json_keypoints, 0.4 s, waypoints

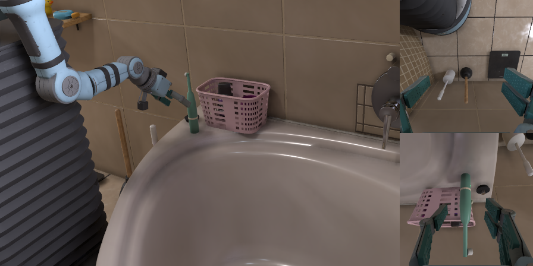R 478 -241 135, 70 -6 -71, 9 100 0, 68. L 356 212 193, 0 0 -100, 0 100 0, 120. Camera -612 -1190 740, 70 56 -45, 58 -81 -10
{"right": {"points": [393.8, -233.4, 220.1, 474.2, -284.7, 134.9, 482.0, -196.6, 135.2]}, "left": {"points": [356.3, 212.2, 313.0, 356.1, 282.2, 193.0, 356.1, 142.2, 192.9]}}

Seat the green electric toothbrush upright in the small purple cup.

{"right": {"points": [394.4, -233.5, 220.4, 475.0, -285.0, 135.4, 482.8, -196.9, 135.5]}, "left": {"points": [356.7, 212.1, 234.9, 356.7, 282.1, 114.9, 356.6, 142.1, 114.9]}}
